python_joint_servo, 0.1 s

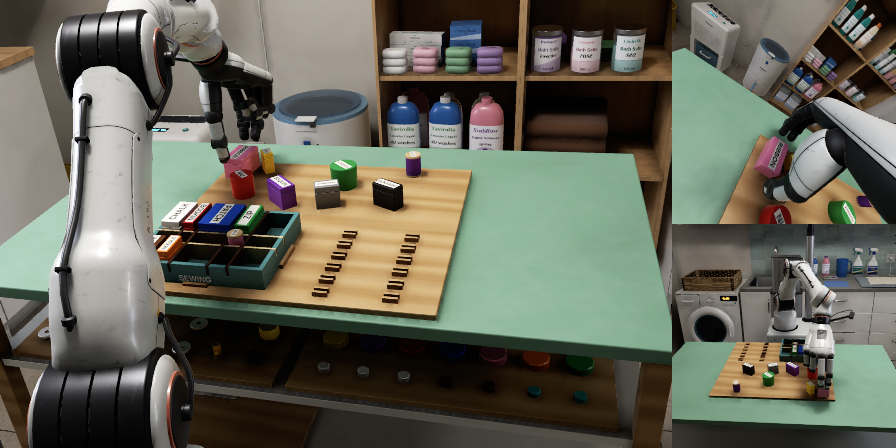R joints -16 38 63 -32 54 16, 827 191 78, -2 -1 -100, 100 -9 -2, 88, tips 21 11 177, 34 121 178, 9 121 178, -14 57 94, -30 55 85. Torso joints 412. Base. Camera -332 -343 559, 84 26 -47, 25 -97 -8
arm.servo_j([-0.283, 0.671, 1.096, -0.566, 0.939, 0.271])
arm.gripper.move(0.088)
arm.move_thumb(0.021, 0.011, 0.177)
arm.move_index(0.034, 0.121, 0.178)
arm.move_middle(0.009, 0.121, 0.178)
arm.move_ring(-0.014, 0.057, 0.094)
arm.move_little(-0.030, 0.055, 0.085)
torso.move(0.412)
base.move(0.000, 0.000, 0.000)

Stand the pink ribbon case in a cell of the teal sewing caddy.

arm.servo_j([-0.280, 0.684, 1.080, -0.567, 0.923, 0.287])
arm.gripper.move(0.089)
arm.move_little(-0.030, 0.055, 0.084)
